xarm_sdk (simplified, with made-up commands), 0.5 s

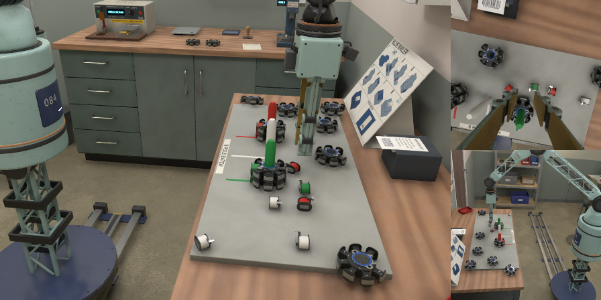R 889 -245 987, -2 0 -100, 6 -100 0, 43. Base. Camera 807 -1071 1384, -10 88 -46, 99 12 1
arm.set_servo_cartesian([889.5, -245.2, 987.1, -179.9, 0.9, 3.6])
arm.set_gripper_position(207)
base.move(0.0, 0.0, 0.0)

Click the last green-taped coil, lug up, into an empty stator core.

arm.set_servo_cartesian([923.5, -272.9, 924.0, -179.9, 0.1, 5.1])
base.move(0.1, -0.1, 0.0)
